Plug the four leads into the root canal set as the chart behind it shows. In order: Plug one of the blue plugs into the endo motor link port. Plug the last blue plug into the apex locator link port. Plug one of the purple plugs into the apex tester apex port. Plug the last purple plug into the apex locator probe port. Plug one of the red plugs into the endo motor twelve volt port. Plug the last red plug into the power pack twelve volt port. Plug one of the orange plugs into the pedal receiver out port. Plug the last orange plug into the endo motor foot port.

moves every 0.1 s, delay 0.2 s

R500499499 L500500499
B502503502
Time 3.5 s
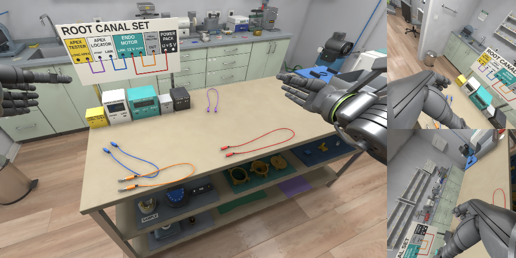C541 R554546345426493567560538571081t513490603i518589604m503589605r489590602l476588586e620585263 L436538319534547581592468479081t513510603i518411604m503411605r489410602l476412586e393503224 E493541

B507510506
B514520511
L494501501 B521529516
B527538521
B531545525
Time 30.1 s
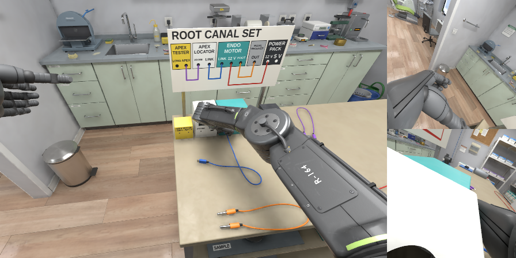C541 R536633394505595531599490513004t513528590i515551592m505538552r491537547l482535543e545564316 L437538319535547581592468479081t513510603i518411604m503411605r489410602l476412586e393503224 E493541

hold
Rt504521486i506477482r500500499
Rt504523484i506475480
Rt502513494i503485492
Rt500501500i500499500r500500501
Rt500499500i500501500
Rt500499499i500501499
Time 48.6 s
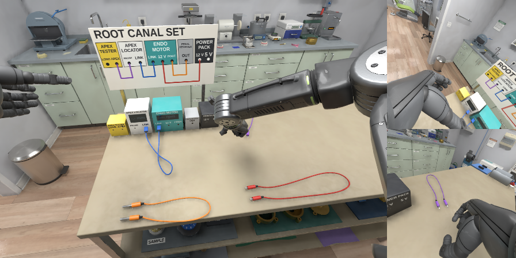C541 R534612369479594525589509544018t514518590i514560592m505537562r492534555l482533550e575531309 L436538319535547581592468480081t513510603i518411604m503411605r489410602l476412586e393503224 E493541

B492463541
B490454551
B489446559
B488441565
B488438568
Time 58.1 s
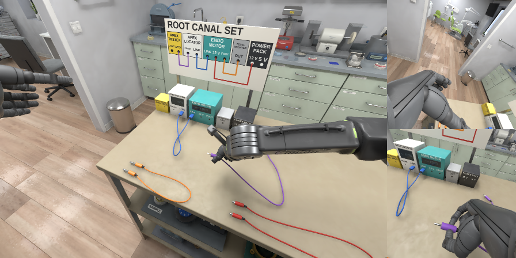C541 R519616342451587504552526582002t515527590i515546592m506538553r492536547l482535543e599556301 L437538319535547581592468479081t513510603i518411604m503411605r489410602l476412586e393503224 E493541

hold
B500501499
B502507492
B505517479
B508528465
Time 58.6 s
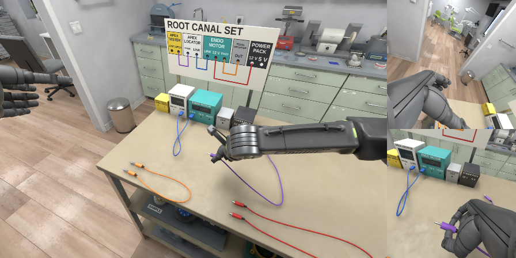C541 R518616342450587504552526582003t516527591i516547592m506538553r492536547l482535543e598556301 L436538319534547581592468479081t513510603i518411604m503411605r489410602l476412586e392503224 E493541

B511538453
B514547443
B517553435
B519557429
B520559427
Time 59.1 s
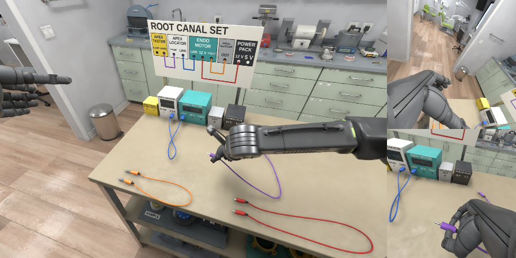C541 R518616342451587504552526582003t516527591i516547592m506538553r492536547l482535543e598556300 L436538319535547581592468479081t513510603i518411604m503411605r489410602l476412586e390503228 E493541

B519559427
B518557430
B517552436
B514545445
B511536455
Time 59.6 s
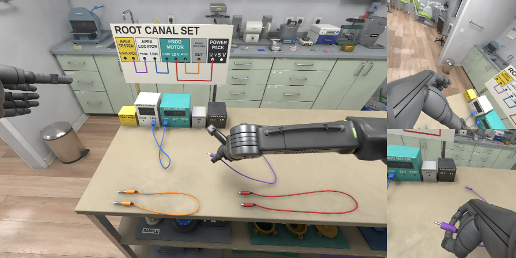C541 R519616342451587504552526582003t516527591i516547592m506538553r492536547l482535543e600556301 L437538319535547581592468479081t513510603i518411604m503411605r489410602l476412586e394503225 E493541

B508526467
B505515481
B502507494
B502509500
B504519501
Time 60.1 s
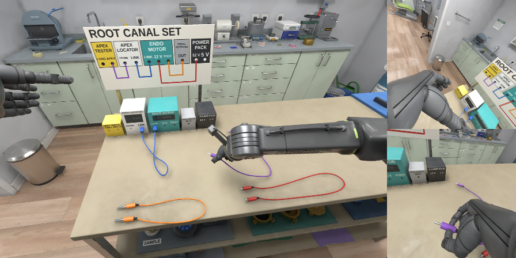C541 R519616342451587504552526582003t516527590i516547592m506538553r492536547l482535543e601556301 L437538319535547581592468479081t513510603i518411604m503411605r489410602l476412586e394502224 E493541

B506530500
B509540500
B511549500
B513555500
Rt500506498i501494496 B514559500
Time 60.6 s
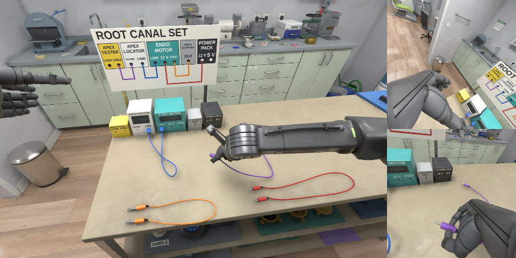C541 R518616342451587504551526582003t516527590i516547592m506538553r492536547l482535543e598556302 L436538319535547581592468480081t513510603i518411604m503411605r489410602l476412586e392503224 E493541

B514561500
B514561500
B513558500
B512553500
B511546499
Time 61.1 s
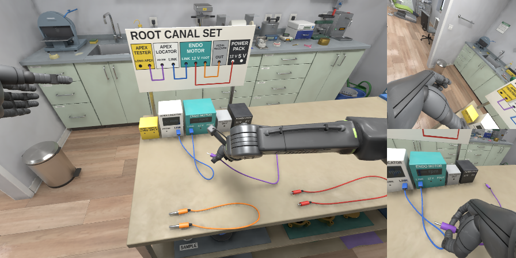C541 R519616342451587504552526582003t515527591i516546592m506538553r492536547l482535543e596556301 L437538319535547581592468479081t513510603i518411604m503411605r489410602l476412586e390503224 E493541

B509537499
B506527500
B504517500
hold
hold
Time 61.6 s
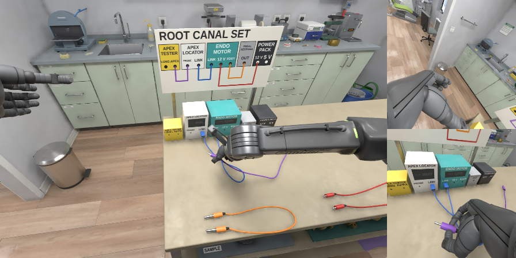C541 R519616342451587504552526582003t515527591i516546592m506538553r492536547l482535543e601556301 L437538319535547581592467479081t513510603i518411604m503411605r489410602l476412586e395502224 E493541

hold
hold
hold
R491498506
R484497513499501500500
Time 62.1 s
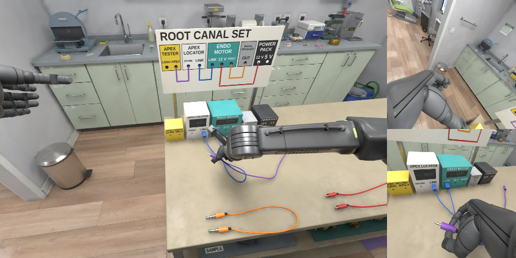C541 R519616342451587504552526582003t515527591i516546592m506538553r492536547l482535543e599556301 L436538319535547581592468479081t513510603i518411604m503411605r489410602l476412586e393503224 E493541

R474495522496507502500
R467494529491515505500e458492525
R461493533487523509500t501508497i501493497e451490526
R459492534485528511500t501509496i501492496e448491524
R460493533485530513500t501510495i502491495e451501520
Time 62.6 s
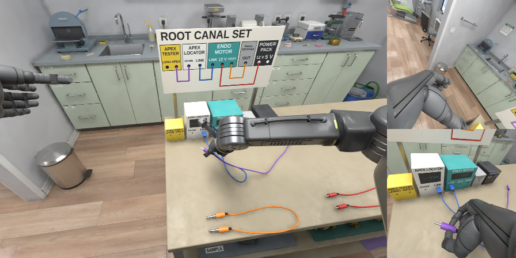C541 R508614351447585503561535572003t515527591i516546592m506538553r492536547l482535543e587553309 L437538319534547581592468480081t513510603i518411604m503411605r489410602l476412586e393503224 E493541

R463496532486531515500t501511495i502490494e456513516
R466504531487531517500t501512494i501489492
R469512531488531518500t502512494i498489492
R474523529490530517500
R479531525492528516500t503512494i501489493
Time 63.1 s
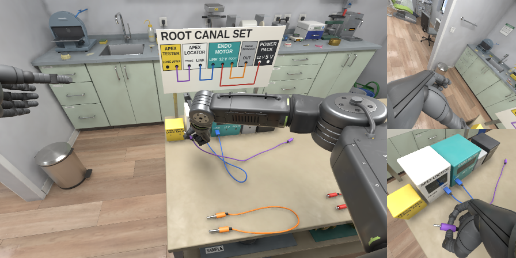C541 R492614365434574512573560532002t514527590i517546591m506538553r492536547l482535543e569558315 L437538319534547581592468479081t513510603i518411604m503411605r489410602l476412586e393503224 E493541

R487537520494524514500
R493538515496519512500
R498535511499512508500
R500530508e489516499
R501520504
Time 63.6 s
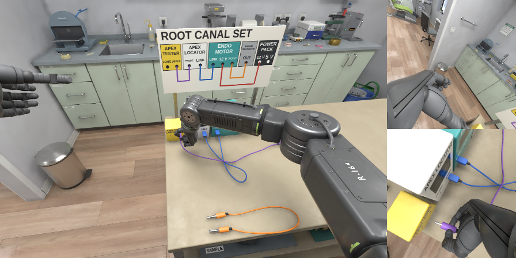C541 R486627374427563528566575503002t515527590i516546591m506538553r492536547l482535543e560569315 L437538318535547581592468479081t513510603i518411604m503411605r489410602l476412586e394503224 E493541

hold
Rt502511495i502491495
Rt501507497i501494497
Rt501506498i501495498
hold
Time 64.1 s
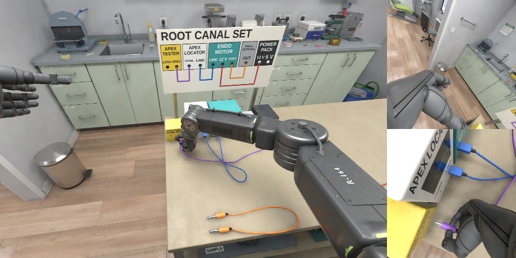C541 R486633376427561530565576502002t515527590i516546591m506538553r492536547l482535543e559571315 L437538318535547581592468479081t513510603i518411604m503411605r489410602l476412586e393503224 E493541

hold
R501499502499500500500
R502499504499499500500
R502499506498498500500
R502499506
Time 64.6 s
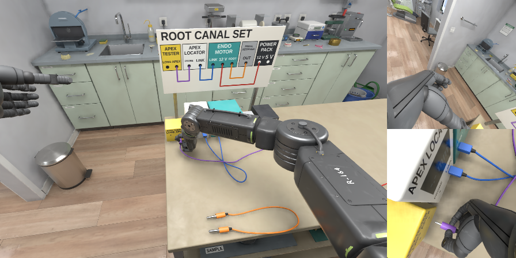C541 R486633376427562529565576502002t515527591i516547592m506538553r492536547l482535543e558572315 L437538318535547581592468479081t513510603i518411604m503411605r489410602l476412586e393503224 E493541

R501499506
R501499505
R500499505
R500499504499501500500
R500499503
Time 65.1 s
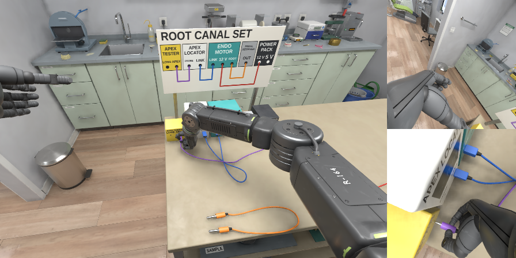C541 R486633379426562527565576502002t515527591i516547592m506538553r492536547l482535543e556572315 L437538318535547581592468479081t513510603i518411604m503411605r489410602l476412586e393503224 E493541

hold
hold
hold
R501499502t500507497i501493496
R500499505t501512494i502489493m500500501l500500501
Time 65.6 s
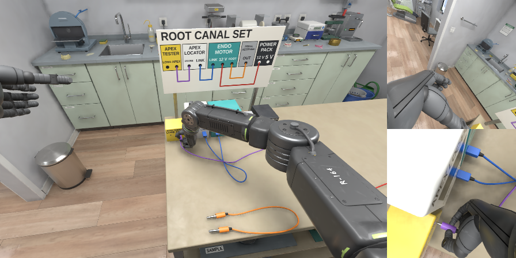C541 R486633380427562527565576500002t515527591i516547592m506538553r492536547l482535543e554572315 L437538319535547581592468479081t513510603i518411604m503411605r489410602l476412586e393503224 E493541

R500499507t502517490i504484489
R500498508t503520488i504482486
R499499508t504521486i505480484m500500499
R499499509t505523485i505479483l500500499
R500499510t506524484i506478482
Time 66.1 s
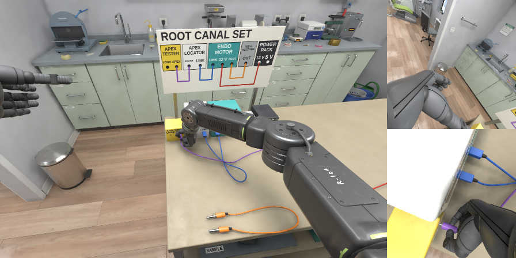C541 R485633383427563527565576500001t513529590i516546591m506538553r492536547l482535543e551572316 L437538319535547581592468479081t513510603i518411604m503411605r489410602l476412586e393503225 E493541

R500499510
R500499508
hold
R501499505501500500500
hold
